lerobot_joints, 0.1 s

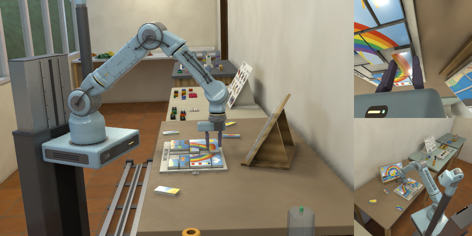R joints -9 46 2 94 -21 46 70, 613 87 44, 3 -7 -100, 91 42 0, 34. Torso joints 540. Base. Camera 1148 -1311 532, -44 86 -25, 90 44 -4
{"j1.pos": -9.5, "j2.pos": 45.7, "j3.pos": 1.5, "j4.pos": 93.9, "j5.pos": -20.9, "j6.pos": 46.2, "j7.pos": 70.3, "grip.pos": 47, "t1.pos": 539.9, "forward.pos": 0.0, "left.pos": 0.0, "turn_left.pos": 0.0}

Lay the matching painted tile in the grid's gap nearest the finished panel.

{"j1.pos": -9.6, "j2.pos": 46.5, "j3.pos": 1.5, "j4.pos": 93.9, "j5.pos": -20.8, "j6.pos": 45.4, "j7.pos": 70.6, "grip.pos": 34, "t1.pos": 539.9, "forward.pos": 0.0, "left.pos": 0.0, "turn_left.pos": 0.0}
